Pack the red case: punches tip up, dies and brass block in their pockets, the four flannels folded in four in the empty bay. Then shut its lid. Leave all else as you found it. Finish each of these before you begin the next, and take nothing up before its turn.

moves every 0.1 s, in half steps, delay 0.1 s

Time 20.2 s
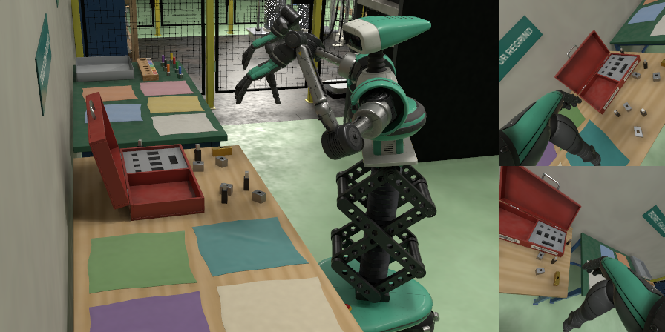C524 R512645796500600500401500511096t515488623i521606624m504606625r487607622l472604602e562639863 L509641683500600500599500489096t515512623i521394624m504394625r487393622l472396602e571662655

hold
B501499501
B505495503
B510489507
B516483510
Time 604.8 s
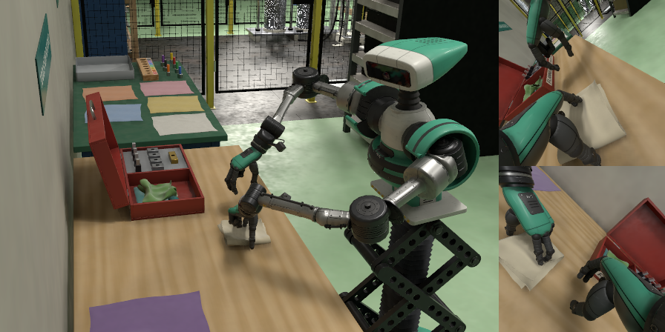C524 R498716681500600500408500461044t515518624i524576626m506576625r490540566l479539559e553651770 L501735639499600505527506404096t515513623i524394624m507394625r490460566l478461560e578682572

L498504508
L498506508
L498506508
L498506508t500498501m500499500
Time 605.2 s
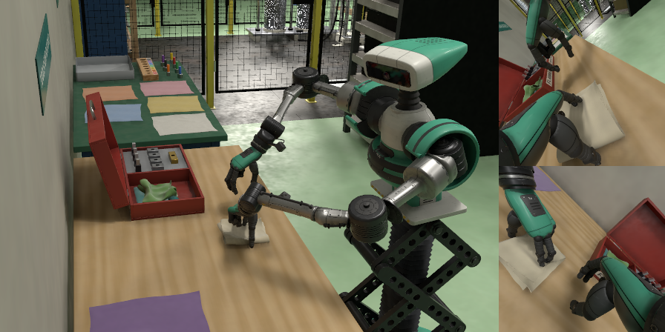C524 R498716681500600500408500461044t515518624i524576626m506576625r490540566l479539559e552651770 L501735640499600505526506404096t516511623i524394624m506394626r490460566l478461560e577682573

L498506508
L498506508t500497500
L498506508
L498506508
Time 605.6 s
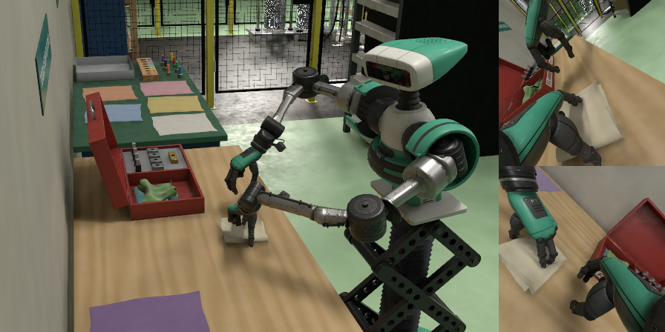C524 R498716681500600500408500461044t515518624i524576626m506576625r490540566l479539559e552651770 L501735642499600505527506404096t516512623i524394624m506393625r490460566l478461560e577682574

L498504508
L498506508
L498506508t499497501m501500500
L500506508
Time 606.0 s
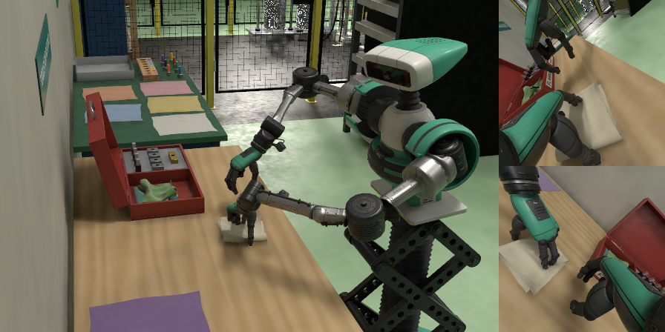C524 R498716681500600500408500461044t515518624i524576626m506576625r490540566l479539559e552651770 L500735643499600505527505404096t516511623i524394624m506393625r490460566l478461560e576682575

L500504508
hold
L500504502m500501500
hold
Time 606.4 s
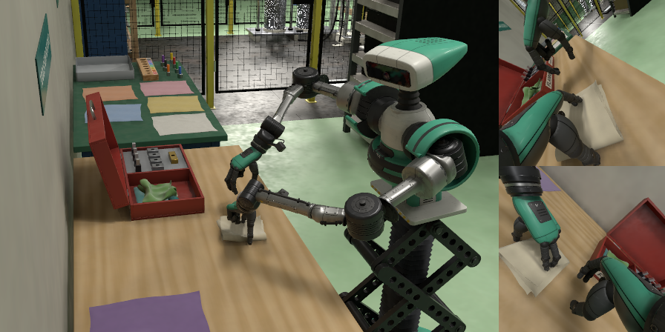C524 R498716681500600500408500461044t515518624i524576626m506576625r490540566l479539559e552651770 L500735644499600505527505404096t515511623i524394624m507393625r490460566l478461560e576682576

Lt500497500
hold
Lt501497500
Lt501498501m499500501
Lt501497501
hold
Lt501497501
hold
Lt501498500
Lm500500499
hold
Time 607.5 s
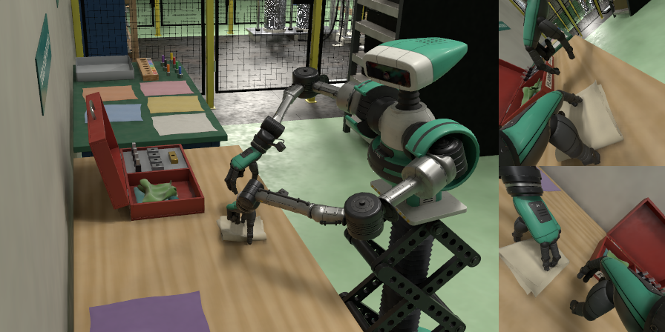C524 R498716681500600500408500461044t515518624i524576626m506576625r490540566l479539559e553651770 L500735644499600505526505404096t515510623i524394624m506394626r490460566l478461560e575682576

Lt501497501
hold
L500504500500500500500
hold
hold
Lt501498501
Lm500501501
Lt501498500
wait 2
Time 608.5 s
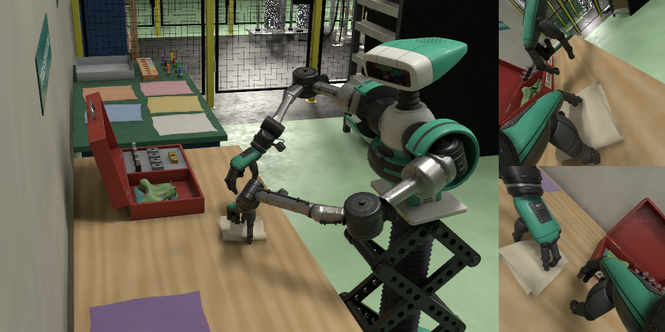C524 R498716681500600500408500461044t515518624i524576626m506576625r490540566l479539559e553651770 L500735644499600504526504404096t515510623i524394624m506394625r490460566l478461560e575682576

Lm499500500
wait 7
L500480500t500487503i500504501m500505500
L502460498498498500500t500483502i500510501m500510500
L502438490498494500500t499484501i500512501m500512500
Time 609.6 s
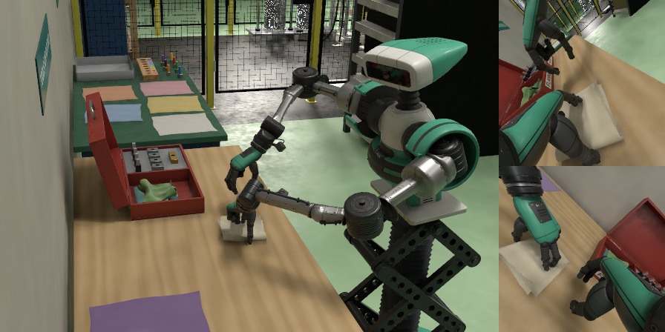C524 R498717681500600500408500461044t515518624i524576626m506576625r490540566l479539559e553651770 L500734644499600504526505404096t516507623i524395625m506394625r490460566l478461560e575681576

L505432477496488499500t499490500i500512500m500512500
L506440464498478500500t500492500i500512500m500512500
L508460455498468498500t500493500i500512500m500512500
L510470449498462498500t500493500i500512500m500512500e532476450
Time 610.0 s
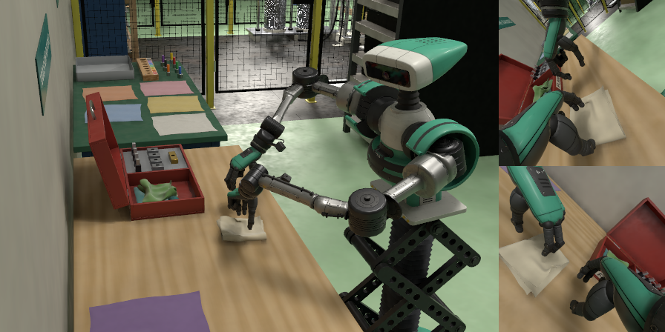C524 R498716681500600500408500461044t515518624i524576626m506576625r490540566l479539559e553651770 L501722640499600502534503406065t515490625i524411625m506410625r490460566l478461560e577676570

L511472445497462497500t500492500i500512500m500512500e533474452
L511472443497462497500t500491500i500512500m500512500e535476455
L509474445498462498500t500491500i500505500m500511500e534480460
L506476446498462500500t500498500i500506500m500505500
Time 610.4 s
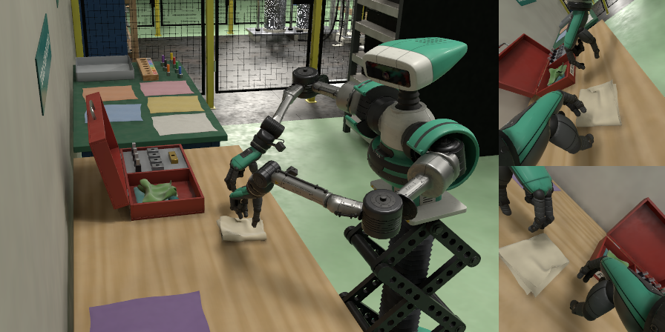C524 R498717681500600500408500461044t515518624i524576626m506576625r490540566l479539559e553651770 L503716629500600501558501419040t515481625i524426626m506425625r490460566l478461560e584671561

L504478448498464500500t500497500m500503500
L503484451498464498500t501489497i499508498m500506498r500500499l501500499
L500488457500462498500t500498500i500501500m500501500r500501500l501500500
L497490458500462500500
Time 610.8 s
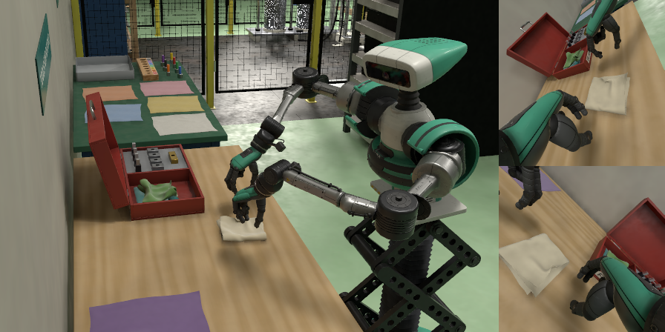C524 R498716681500600500408500461044t515518624i524576626m506576625r490540566l479539559e553651770 L504711619500600500577500437027t515474624i524432625m506432625r490460566l479461559e590668554

L496490456500462500500r500500501
L496490456498462500500
L498490456498462500500
L498490456500462500500
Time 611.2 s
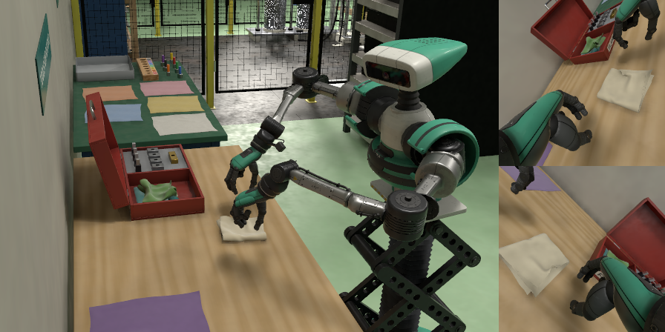C524 R498717681500600500408500461044t515518624i524576626m506576625r490540566l479539559e553651770 L503709610500600500592500460028t515475625i524432626m506432625r490460566l479461560e594667551

L496490456500462500500e512486491
L496490456500462500500
L497490458498464500500
L498492463498468498500
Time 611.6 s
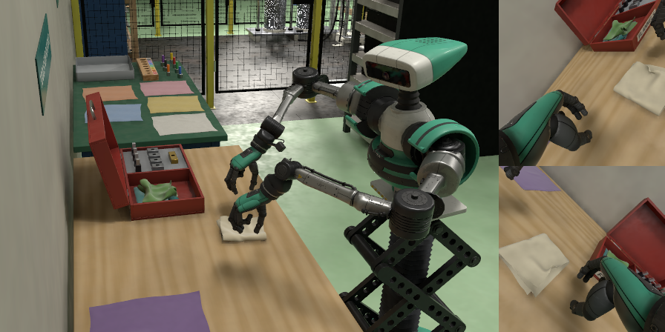C524 R498716681500600500408500461044t515518624i524576626m506576625r490540566l479539559e553651770 L502707601500600500599500486028t515475625i524432626m506432625r490460566l479461560e597664549

L497492469500474500500
L498494475500480500500
L500496484500486500500
L500498492500492500500
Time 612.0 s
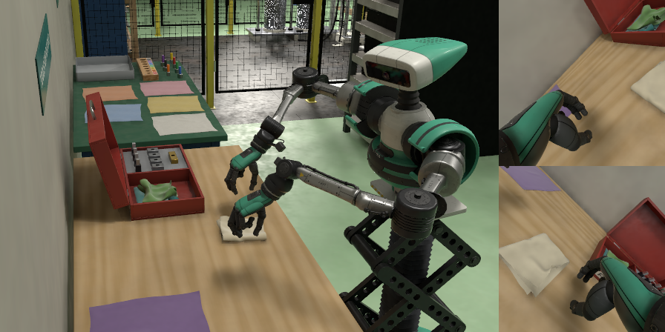C524 R498717681500600500408500461044t515518624i524576626m506576625r490540566l479539559e553651770 L502706594500600500600500505028t515475625i524432626m506432625r490460566l479461560e598664548

hold
hold
hold
R496500483500502500500
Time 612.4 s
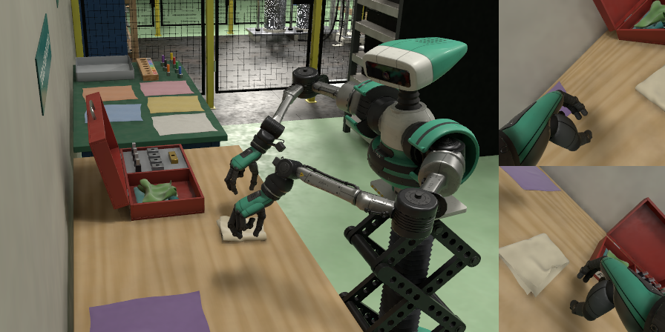C524 R498717681500600500408500461044t515518624i524576626m506576625r490540566l479539559e553651770 L502706593500600501600500509028t515475625i524432626m506432625r490460566l479461560e598664548

R490502461500506500500
R482506434500512500500
R476508419500516498500
R473510410500518498500
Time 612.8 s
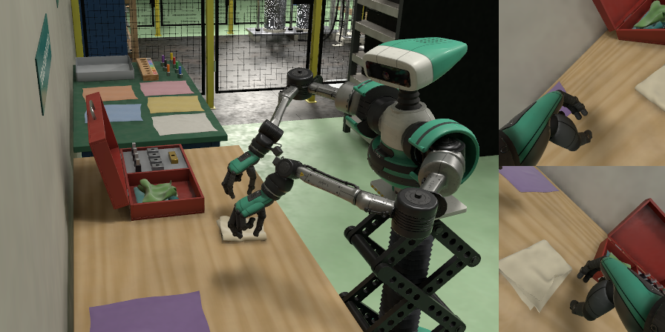C524 R496717672500600500406500466044t515518624i524576626m506576625r490540566l479539559e547650763 L502706593500600500600500509028t515475625i524432626m506432625r490460566l479461560e598664548

R476510408500518500500
R478526415500516500500
R480540424500514500500
R486554445500512500500
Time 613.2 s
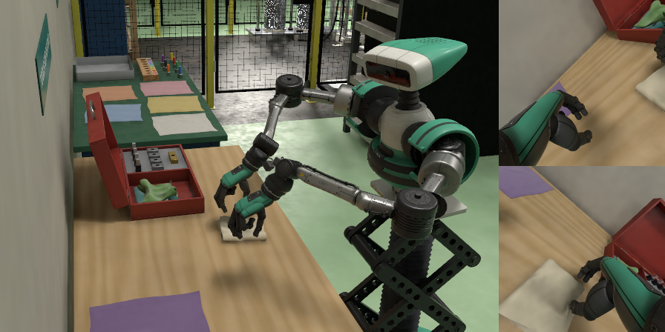C524 R491721654502600501403502477044t515518624i524576626m506576625r490540566l479539559e536651744 L502706593500600500600500509028t515475625i524432626m506432625r490460566l479461560e598664548

R493554468
R496548489
R500536498
R502520502
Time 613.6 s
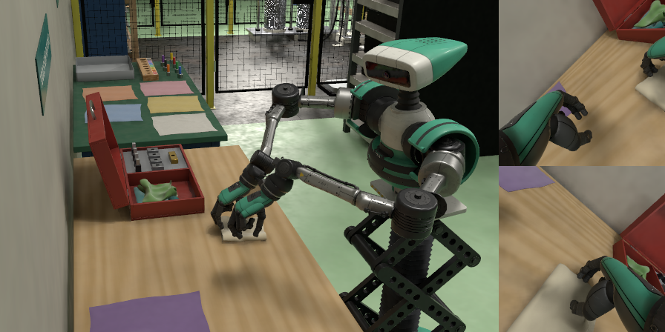C524 R489732648502600501402502481044t515518624i524576626m506576625r490540566l479539559e533657733 L502706593500600500600500509028t515475625i524432626m506432625r490460566l479461560e598664548

hold
R500500500
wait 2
R500502500
R500504500
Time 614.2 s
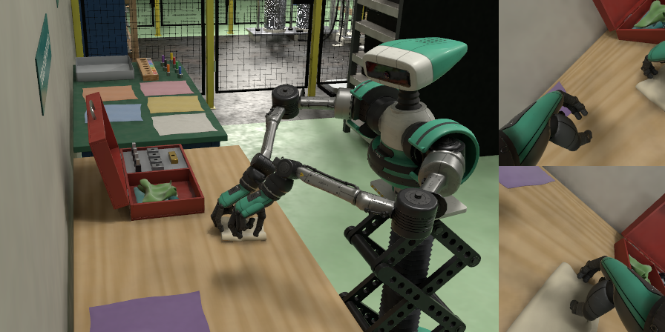C524 R489733648502600500402502481044t515518624i524576626m506576625r490540566l479539559e533658733 L502706593500600500600500509028t515475625i524432626m506432625r490460566l479461560e598664548

R500508500
R502508500
R502508500500502500500
R502510500
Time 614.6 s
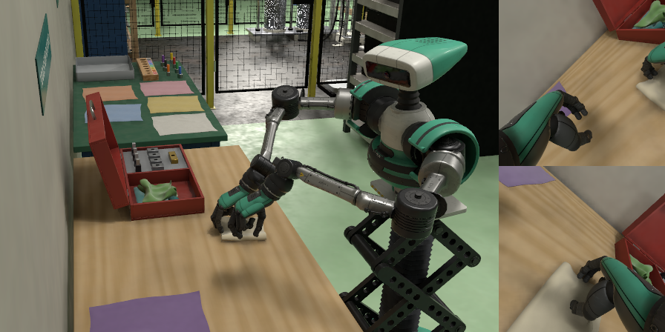C524 R489734648501600500402501481044t515518624i524576626m506576625r490540566l479539559e533659733 L502706593500600500600500509028t515475625i524432626m506432625r490460566l479461560e598664548

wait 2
Ri499500500m500501501
L498500500
Rt501499500
R502510502
Rt501502501i500497500m500498501
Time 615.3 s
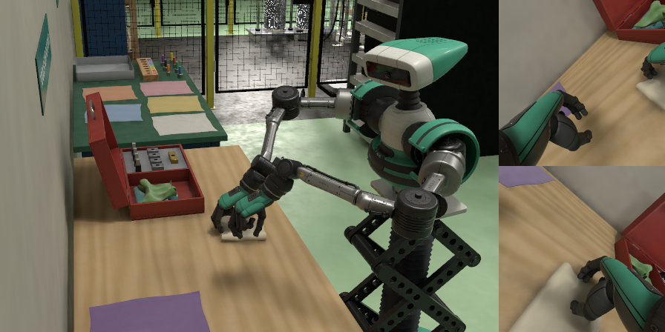C524 R489734648501600500402501482044t514517624i523576625m506576625r490540566l479539559e533659732 L502706593500600500600500509028t515475625i524432626m506432625r490460566l479461560e598664548

Rt501505500i500495500m500495500
hold
Rt501506500i500495500m500495500
R500508502i500495500m500495500
Ri500494500
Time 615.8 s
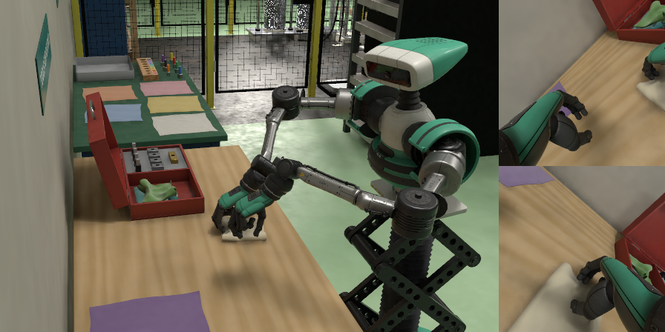C524 R489734648501600500402501482038t515519624i523572626m506572625r490540566l479539559e533659733 L502706593500600500600500509028t515475625i524432626m506432625r490460566l479461560e598664548

R500510502t500506500i500494500m500495500
Rt500507499i500494499m500495500
Rt500503499i500494499
Ri500494499m500495500
